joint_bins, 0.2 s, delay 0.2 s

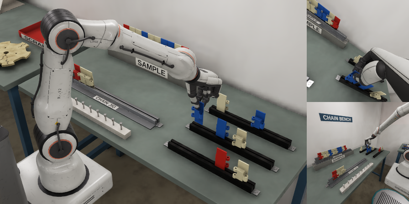R joints 25 6 118 31 27 -60, 602 -165 143, 4 0 -100, 100 -4 4, 0, tips 22 56 176, 33 76 178, 10 76 178, -14 58 81, -31 59 73. Torso joints 516. Base. Camera -471 -874 1097, 60 53 -60, 65 -76 -2

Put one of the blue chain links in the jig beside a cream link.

105 121 136 99 117 178 0 128 128 128 128 128 128 128 128 128 128 128 128 128 128 128 128 128 128 128
